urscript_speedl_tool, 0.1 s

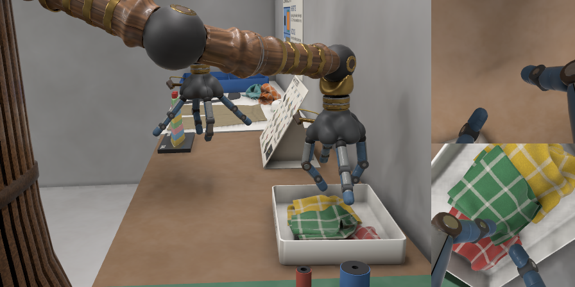R 263 400 1095, 0 100 0, 100 0 -3, 31, tips 0 -26 178, 146 0 157, 0 25 178, -146 0 158. L -52 349 1459, 0 100 0, -30 0 95, 70, tips 0 45 179, 144 0 159, 0 -45 179, -146 0 158. Base. Camera 522, -1 26 97, 100 4 0

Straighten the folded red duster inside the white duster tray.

speedl(in_tool([-0.042, 0.001, 0.021, 0.00, 0.00, 0.00]), a=5) # right
rq_move(226) # right
set_thumb([0.000, -0.073, 0.028]) # right
set_index([0.034, 0.000, -0.022]) # right
set_middle([0.000, 0.099, 0.046]) # right
set_ring([-0.020, 0.000, -0.030]) # right
speedl(in_tool([0.000, 0.000, 0.000, 0.00, 0.00, 0.00]), a=5) # left
rq_move(163) # left
set_thumb([0.000, 0.000, 0.000]) # left
set_index([0.000, 0.000, 0.000]) # left
set_middle([0.000, 0.000, 0.000]) # left
set_ring([0.000, 0.000, 0.000]) # left
set_base([0.000, 0.000, 0.00])
